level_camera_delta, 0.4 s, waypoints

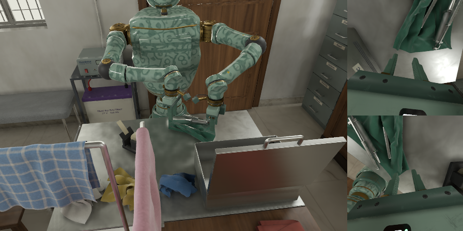R -27 679 930, -1 100 -1, -41 -1 -91, 35. L 161 682 849, 1 100 0, 37 -1 93, 40. Base. Camera 769, -2 59 81, 100 3 0

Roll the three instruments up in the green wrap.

R505543523500530499491 L485545474500528500492
